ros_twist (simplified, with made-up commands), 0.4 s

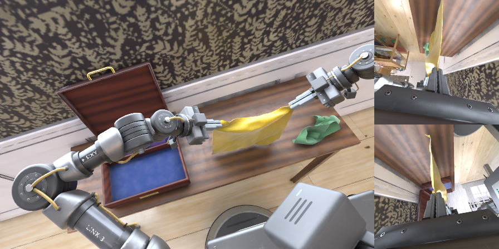R 428 -211 292, 9 72 -69, -99 12 -1, 2. L 443 48 291, 9 -80 -60, 99 3 11, 2. Base. Camera 128 145 883, 51 -1 -86, -26 -95 -15

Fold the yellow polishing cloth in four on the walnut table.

right_twist: {linear: {x: 0.013, y: -0.005, z: 0.022}, angular: {x: 0.06, y: -0.19, z: 0.14}}
right_gripper: {position: 0.000}
left_twist: {linear: {x: -0.017, y: 0.007, z: 0.024}, angular: {x: -0.08, y: 0.03, z: 0.02}}
left_gripper: {position: 0.000}
cmd_vel: {linear: {x: 0.000, y: 0.000}, angular: {z: 0.000}}
